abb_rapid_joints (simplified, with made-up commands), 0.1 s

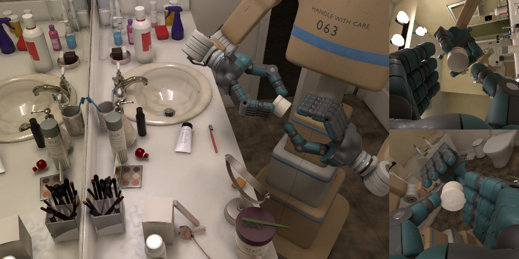R joints 12 28 118 99 -85 71, 401 -76 368, 0 95 -31, 85 -17 -50, 40, tips 0 -38 179, 43 28 184, 14 28 184, -14 28 184, -43 28 184. L joints 2 5 99 113 -85 -93, 395 15 346, 0 -95 31, 22 -31 -93, 64, tips 0 47 181, 43 -43 184, 14 -43 184, -14 -43 184, -43 -43 184. Torso joints 641. Camera 1192 208 1039, -59 -41 -70, -57 82 1
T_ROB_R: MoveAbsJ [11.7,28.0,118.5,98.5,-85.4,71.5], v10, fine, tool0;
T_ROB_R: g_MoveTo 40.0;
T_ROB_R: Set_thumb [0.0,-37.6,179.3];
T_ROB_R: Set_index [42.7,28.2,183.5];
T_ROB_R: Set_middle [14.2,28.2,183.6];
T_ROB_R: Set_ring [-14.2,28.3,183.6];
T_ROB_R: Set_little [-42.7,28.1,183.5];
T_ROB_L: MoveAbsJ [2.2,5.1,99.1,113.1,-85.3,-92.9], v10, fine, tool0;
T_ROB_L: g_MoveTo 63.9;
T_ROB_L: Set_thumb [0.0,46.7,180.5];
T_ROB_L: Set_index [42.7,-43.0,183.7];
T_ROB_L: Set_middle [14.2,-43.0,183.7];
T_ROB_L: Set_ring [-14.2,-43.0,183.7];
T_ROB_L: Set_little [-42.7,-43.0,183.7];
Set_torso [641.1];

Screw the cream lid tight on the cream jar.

T_ROB_R: MoveAbsJ [11.7,28.0,118.4,98.6,-85.4,71.4], v10, fine, tool0;
T_ROB_R: g_MoveTo 25.1;
T_ROB_R: Set_thumb [0.0,-8.0,169.7];
T_ROB_R: Set_index [42.7,14.8,179.7];
T_ROB_R: Set_middle [14.2,13.2,179.4];
T_ROB_R: Set_ring [-14.2,13.3,179.4];
T_ROB_R: Set_little [-42.7,14.8,179.7];
T_ROB_L: MoveAbsJ [2.8,1.8,98.8,109.8,-85.5,-92.4], v150, fine, tool0;
T_ROB_L: g_MoveTo 54.1;
T_ROB_L: Set_thumb [0.0,41.7,180.5];
T_ROB_L: Set_index [42.7,-38.0,183.7];
T_ROB_L: Set_middle [14.2,-38.0,183.7];
T_ROB_L: Set_ring [-14.2,-38.0,183.7];
T_ROB_L: Set_little [-42.7,-38.0,183.7];
